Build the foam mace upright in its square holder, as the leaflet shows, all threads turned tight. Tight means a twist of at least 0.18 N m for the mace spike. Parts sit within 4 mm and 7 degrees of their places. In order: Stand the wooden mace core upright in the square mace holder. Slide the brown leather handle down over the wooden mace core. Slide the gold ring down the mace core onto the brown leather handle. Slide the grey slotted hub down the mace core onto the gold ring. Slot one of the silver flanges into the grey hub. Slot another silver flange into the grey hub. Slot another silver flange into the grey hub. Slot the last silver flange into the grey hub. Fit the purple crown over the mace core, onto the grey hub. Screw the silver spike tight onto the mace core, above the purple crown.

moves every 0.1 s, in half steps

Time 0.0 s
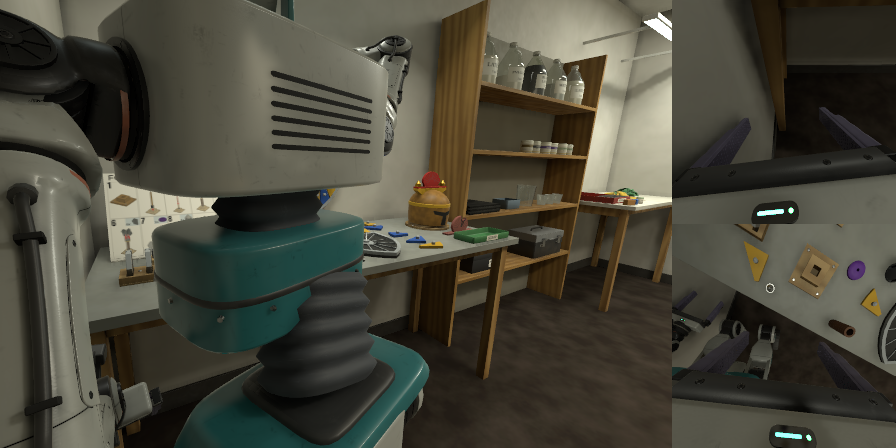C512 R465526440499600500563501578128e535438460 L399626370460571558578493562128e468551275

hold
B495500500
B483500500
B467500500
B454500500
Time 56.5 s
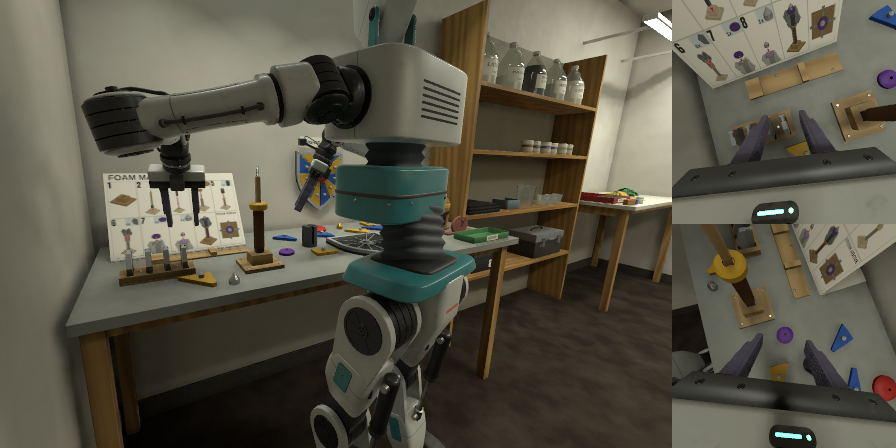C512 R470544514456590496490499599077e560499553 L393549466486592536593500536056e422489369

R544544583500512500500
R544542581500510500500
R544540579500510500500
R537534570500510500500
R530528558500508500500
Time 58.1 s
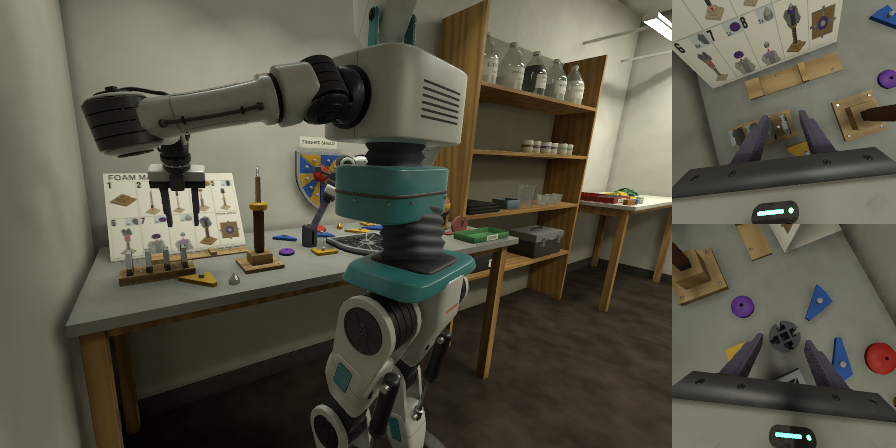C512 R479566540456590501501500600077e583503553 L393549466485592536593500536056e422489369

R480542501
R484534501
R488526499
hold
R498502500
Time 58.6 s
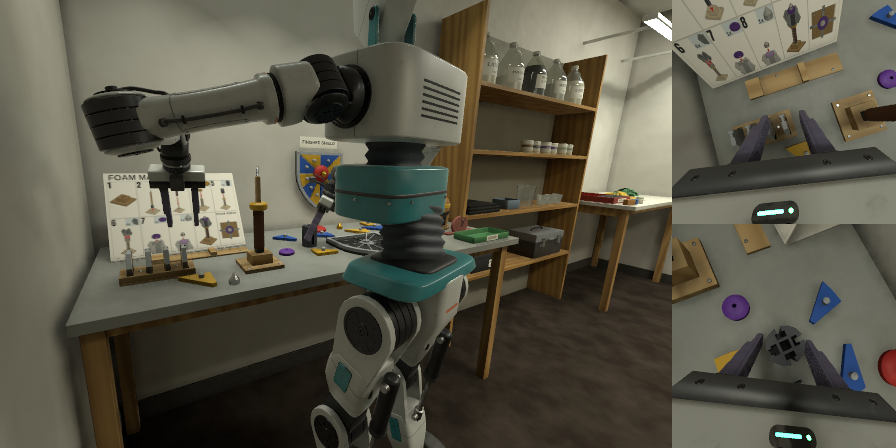C512 R475575540456590501501500600077e579507552 L393549466485592536593500536056e422489369

hold
hold
R500500500500500500496
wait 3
R500500500500500500496
hold
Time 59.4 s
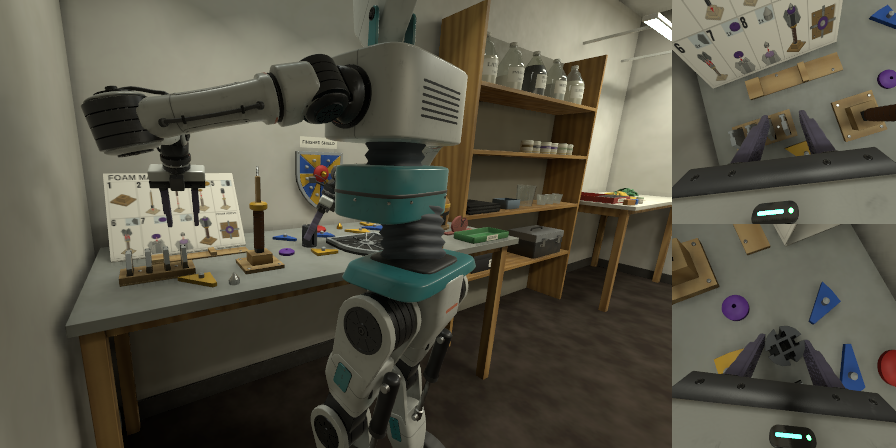C512 R475575540456590501502500600069e579507552 L393549466485592536593500536056e422489369

R500500500500500500496
hold
R500500500500500500496
hold
R500500500500500500496
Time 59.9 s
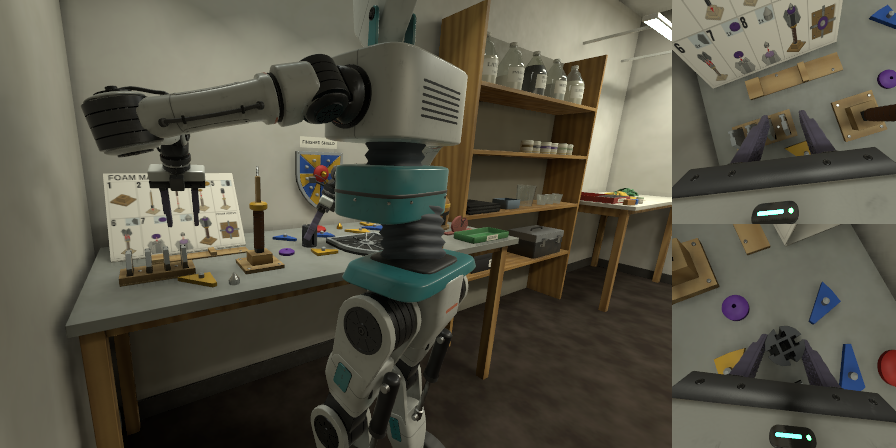C512 R475575540456590501502500600061e579507552 L393549466485592536593500536056e422489369

hold
R500500500500500500496
hold
R500496500500500500496
R500480500
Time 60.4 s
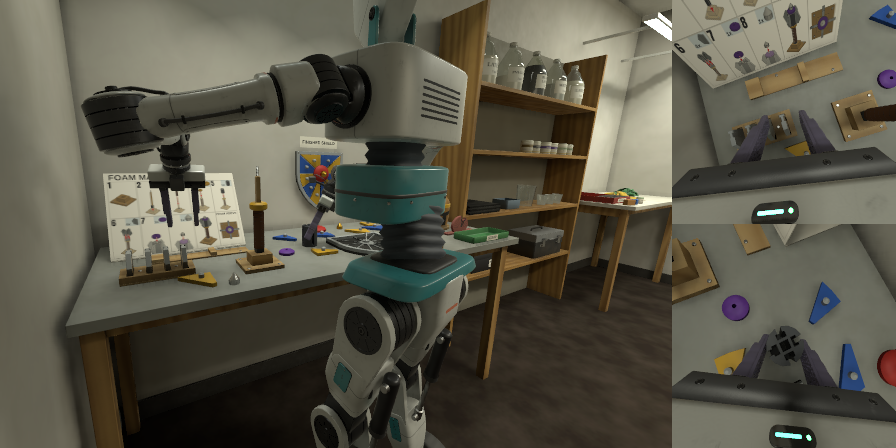C512 R475574540456590501502500600055e579507552 L393549466485592536593500536056e422489369

R498458500500500500496
R498434496
R495414492500500500496
R491402487
R488400479500500498496
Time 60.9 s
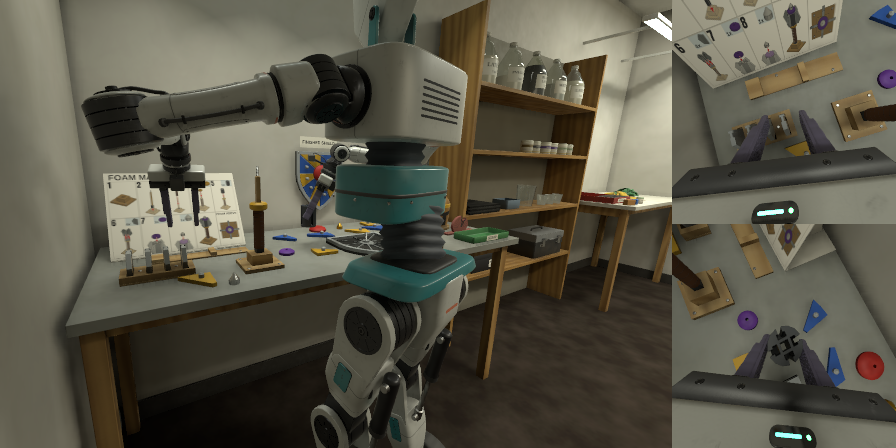C512 R474552538456590501502499600052e577501555 L393549466485592536593500536056e422489369

R482402469
R477404464500500500496e453464511
R475408458
R471412452500500500496
R468414448
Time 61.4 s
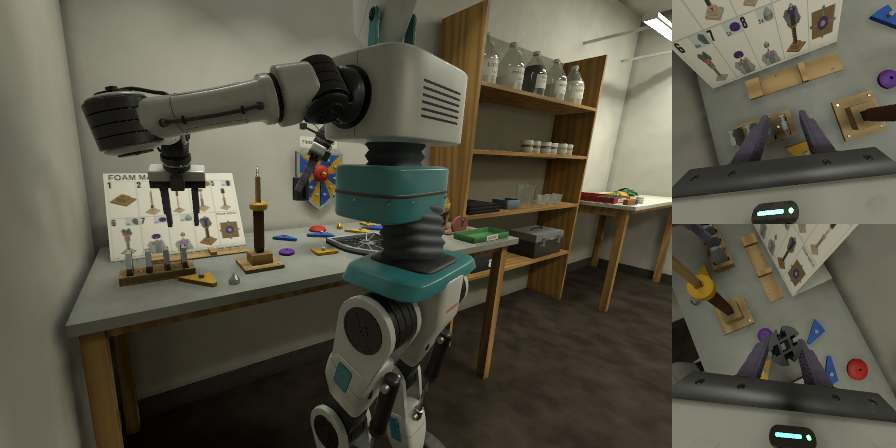C512 R467526526456590502502499600049e563491557 L393549466485592536593500536056e422489369

R470414448498500500496
R470414448
R466416446500502500506
R464424438
R459432431
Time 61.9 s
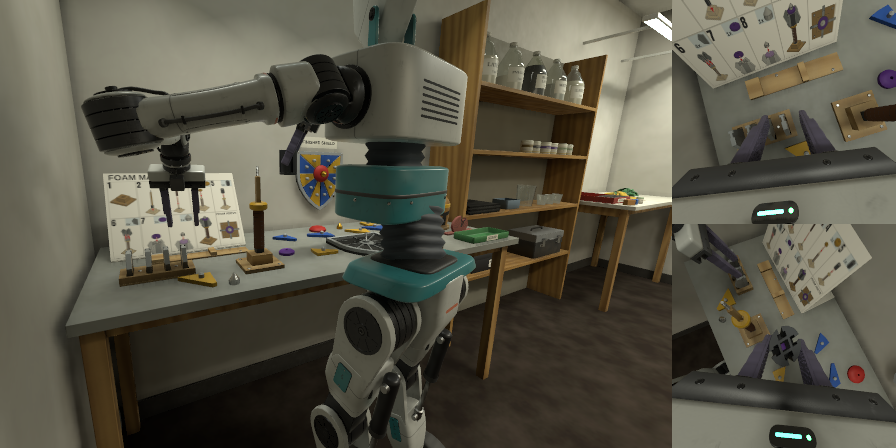C512 R458504510457590502503499600047e541479552 L393549466485592536593500536056e422489369

R455442425500500500506
R454452421
R452460417e434456449
R450468417500500502506
R457480427
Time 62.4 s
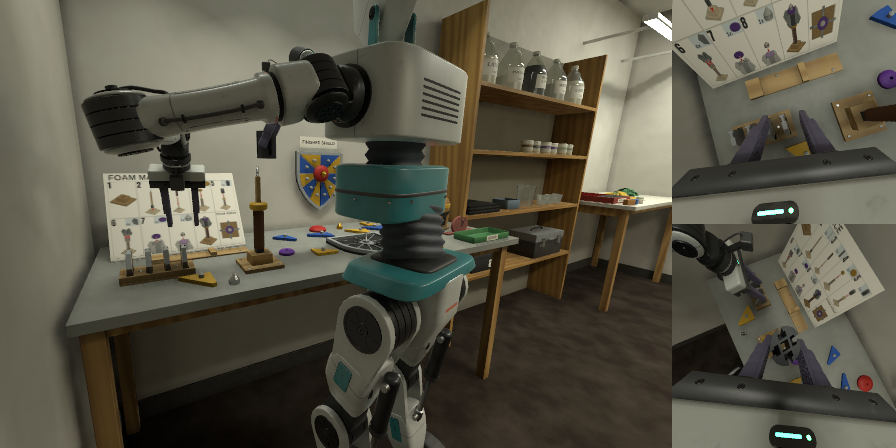C512 R445492488457590502503499600045e521466538 L393549466485592536593500536056e422489369

R466492440
R479508463
R491522485498500502506
R496516496
R500506500
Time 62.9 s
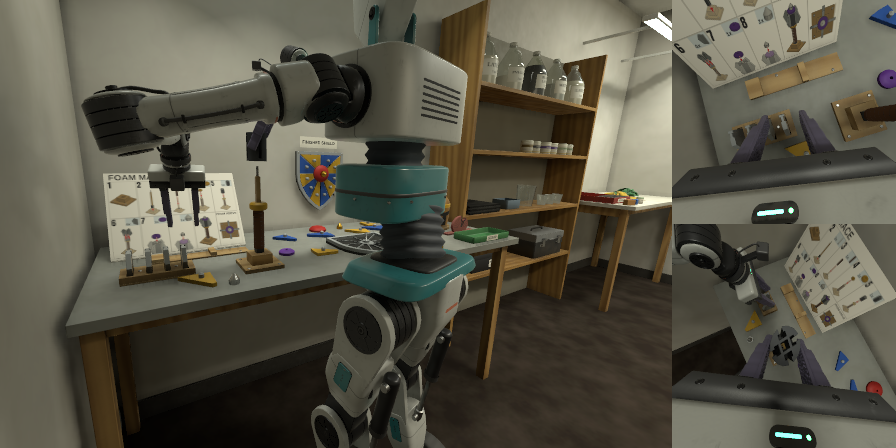C512 R441494481456590502504500600044e515466531 L393549466485592536593500536056e422489369

hold
R500500500
R500502500
R500514500
R502528498500498498506
R502538500
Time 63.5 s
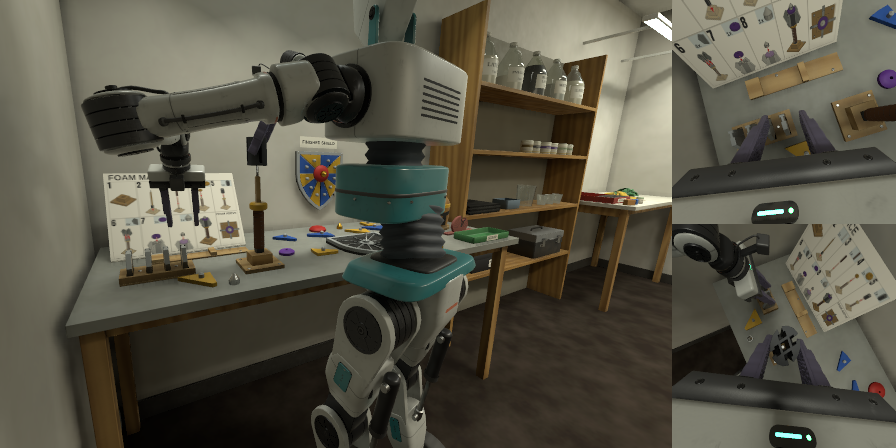C512 R441499481457590501502500600044e515468532 L393549466485592536593500536056e422489369

R500540500
R500530500500498500500
R502520500
R500514500
R500512500
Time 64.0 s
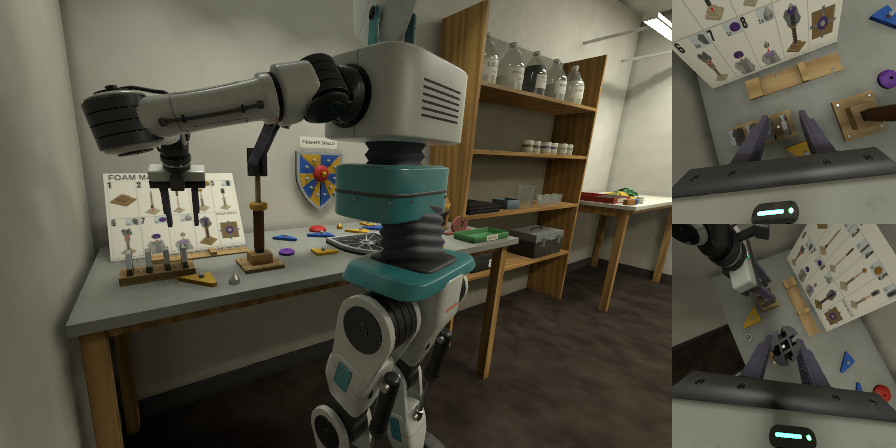C512 R441506481457590501502500600043e516473533 L393549466485592536593500536056e422489369

R500512500
R502514500
hold
R500510500500502496506
R500510500500500498506
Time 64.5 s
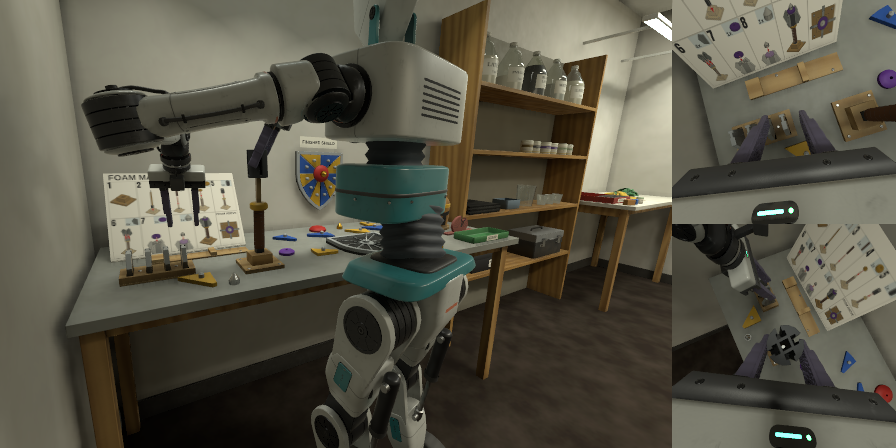C512 R442507481457590501502500600052e517474533 L393549466485592536593500536056e422489369

R498506500500500498506
R500500500500500500506
R500498498502500500506
R500500500500500500506
R500498500500500500506
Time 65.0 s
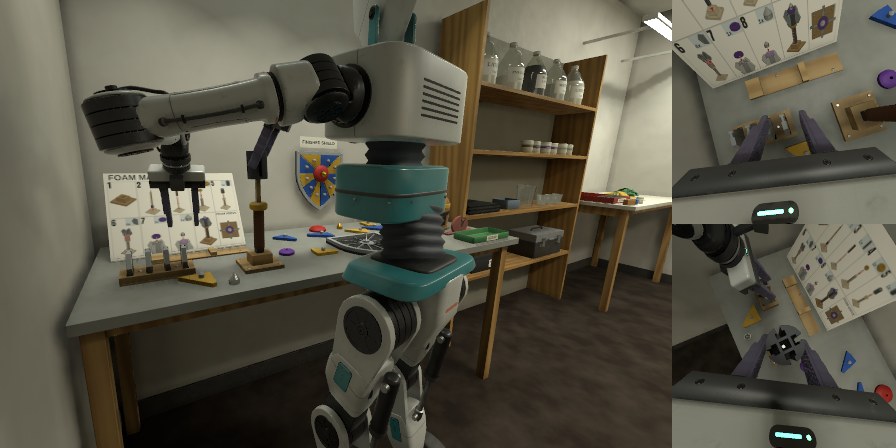C512 R441508481457590501502500600057e516474533 L393549466485592536593500536056e422489369

hold
R500500500500500500506
hold
R500504500
R500518500500498500500
R500538500500496500506
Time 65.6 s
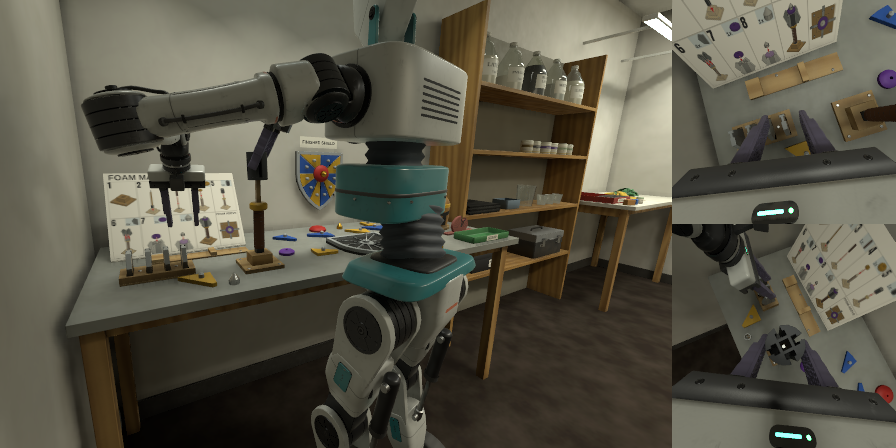C512 R441509481457590501501500600058e517475533 L393549466485592536593500536056e422489369

R500552500500496500500
R500556500500496500500
R500552500500496500500
R502544500500496500500
R502532500
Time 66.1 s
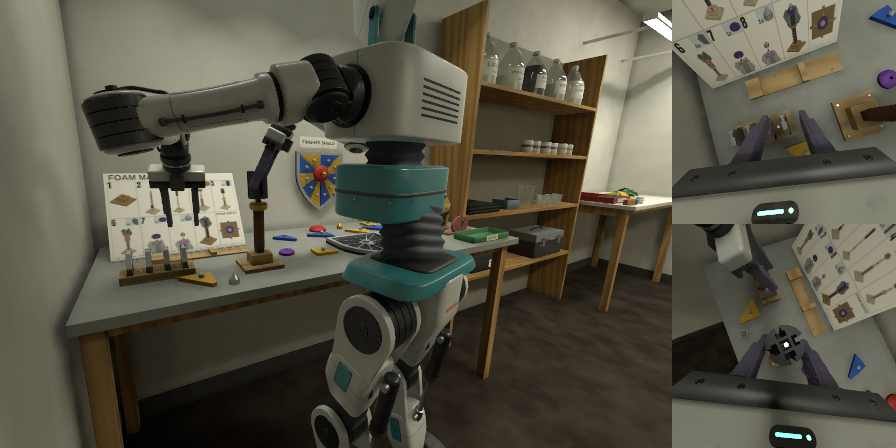C512 R441523481457590499498500600058e519483534 L393549466485592536593500536056e422489369

R500522500
R500510500e502498504
hold
hold
hold
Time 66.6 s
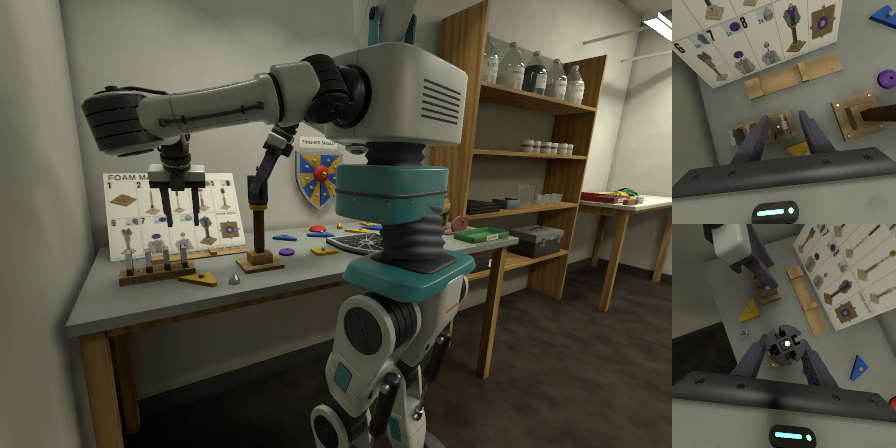C512 R441525480456590499497499600058e520484535 L393549466485592536593500536056e422489369

R500506500500500498519 L500500500500500500473
hold
hold
hold
hold
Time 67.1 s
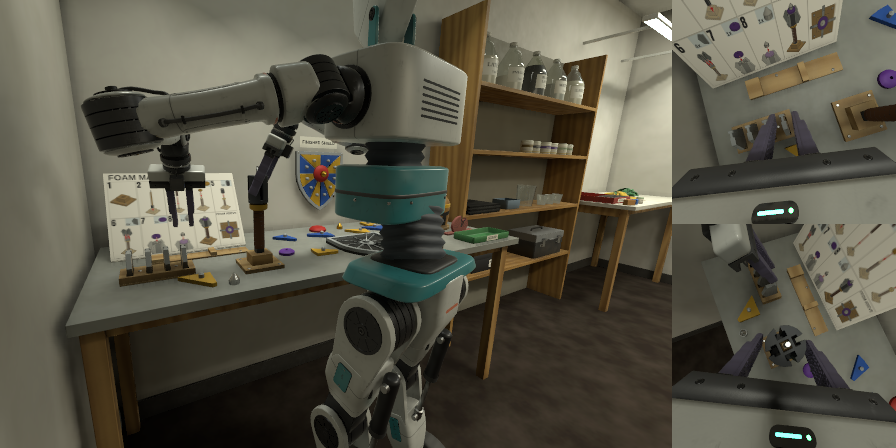C512 R441526480457590499497500600077e520484535 L393549466485592536593500536029e422489369

R500498500
R504488502 L500504496498498498500
R512472501 L501510490496494496500
R534468504500506500500 L507518483492490497500
R563474508500512498500 L510526477488486495500
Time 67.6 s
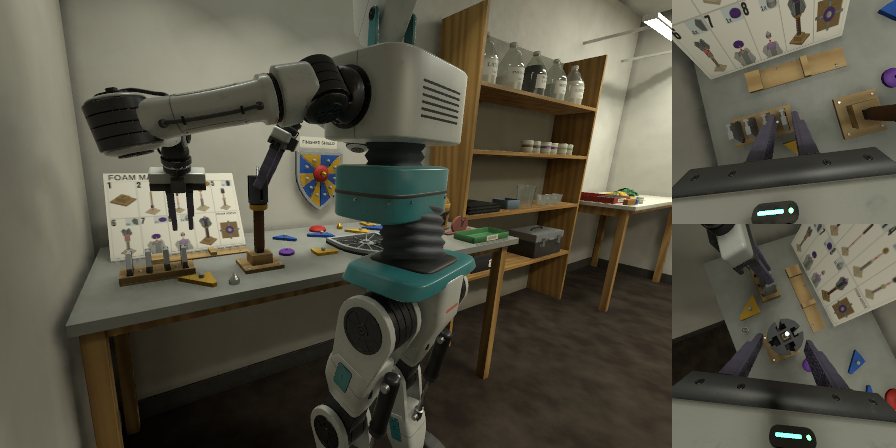C512 R447521481457590500500500600077e521482536 L394552463486594531591500542029e422489369

R583492514500514498500 L510528475488486495500
R596516519500516498500 L508528475488486495500
R602532521500516498500 L507522481490488495500
R602538523500516498500 L505516486494492496500
R598540531500518496500 L503510492496496498500
